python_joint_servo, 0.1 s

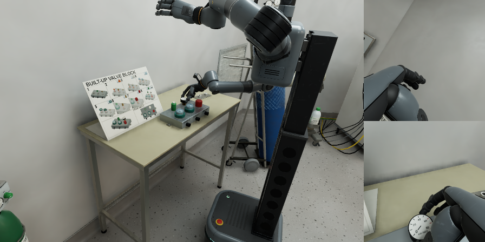R joints -3 19 -41 108 -25 -69 115, 514 -103 931, 40 42 -82, 60 -79 -11, 30, tips 15 13 123, 26 74 125, 6 45 64, -14 43 56. L joints -31 103 62 142 -142 50 -32, 494 166 1439, 74 -64 -21, -67 -67 -33, 96, tips 17 13 122, 29 -106 123, 6 -107 125, -18 -107 121. Torso joints 801. Base. Camera 30 1163 1493, 32 -82 -47, -92 -39 5
right.servo_j([-0.056, 0.327, -0.710, 1.892, -0.438, -1.202, 2.008])
right.gripper.move(0.030)
right.move_thumb(0.015, 0.013, 0.123)
right.move_index(0.026, 0.074, 0.125)
right.move_middle(0.006, 0.045, 0.064)
right.move_ring(-0.014, 0.043, 0.056)
left.servo_j([-0.535, 1.799, 1.088, 2.480, -2.471, 0.877, -0.550])
left.gripper.move(0.096)
left.move_thumb(0.017, 0.013, 0.122)
left.move_index(0.029, -0.106, 0.123)
left.move_middle(0.006, -0.107, 0.125)
left.move_ring(-0.018, -0.107, 0.121)
torso.move(0.801)
base.move(0.000, 0.000, 0.000)

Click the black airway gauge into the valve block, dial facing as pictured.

right.servo_j([-0.057, 0.329, -0.709, 1.894, -0.435, -1.202, 2.006])
right.gripper.move(0.032)
right.move_thumb(0.016, 0.010, 0.123)
right.move_index(0.026, 0.077, 0.125)
right.move_middle(0.006, 0.044, 0.064)
right.move_ring(-0.014, 0.042, 0.057)
left.servo_j([-0.536, 1.801, 1.087, 2.479, -2.473, 0.877, -0.547])
